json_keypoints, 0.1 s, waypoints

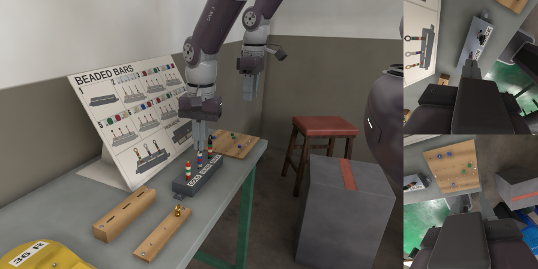R 453 -276 160, 0 0 -100, -1 -100 0, 40. L 489 -4 96, 1 -1 -100, -98 -19 -1, 3. Base. Camera 206 540 389, 42 -82 -40, -89 -46 1
{"right": {"points": [452.6, -275.8, 279.8, 453.1, -245.8, 159.8, 452.7, -305.7, 159.8]}, "left": {"points": [487.7, -3.4, 215.7, 477.4, -6.5, 95.6, 500.4, -2.1, 95.8]}, "base": [0.0, 0.0, 0.000]}

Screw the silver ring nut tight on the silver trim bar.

{"right": {"points": [452.8, -275.5, 279.8, 453.2, -245.6, 159.8, 452.8, -305.5, 159.8]}, "left": {"points": [486.6, -3.0, 214.3, 479.2, 1.4, 94.1, 497.3, -8.0, 94.4]}, "base": [0.0, 0.7, 0.000]}
